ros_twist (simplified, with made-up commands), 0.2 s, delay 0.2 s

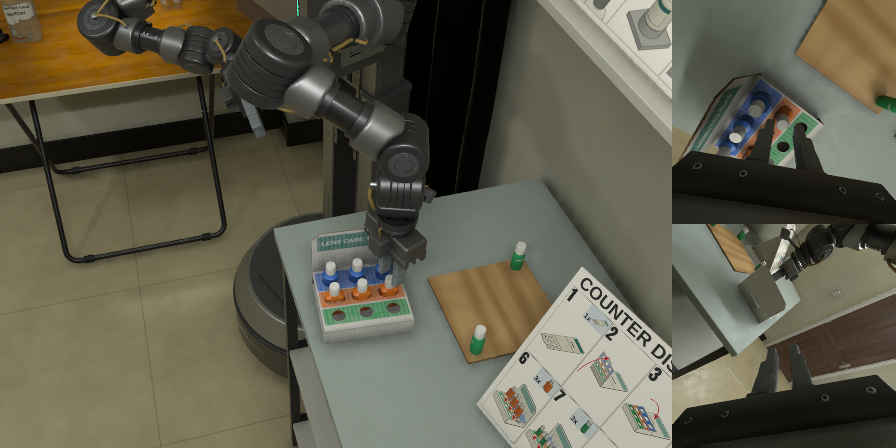R 306 182 1042, 27 93 -26, 35 16 92, 17. L 280 566 951, 0 0 -100, 3 100 0, 27. Base. Camera 898 1197 1964, -43 -55 -71, -80 60 2

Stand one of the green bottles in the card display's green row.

right_twist: {linear: {x: 0.000, y: 0.000, z: 0.000}, angular: {x: 0.00, y: 0.00, z: 0.00}}
right_gripper: {position: 0.017}
left_twist: {linear: {x: -0.060, y: 0.201, z: -0.004}, angular: {x: 0.01, y: 0.00, z: -0.40}}
left_gripper: {position: 0.036}
cmd_vel: {linear: {x: 0.000, y: 0.000}, angular: {z: 0.00}}
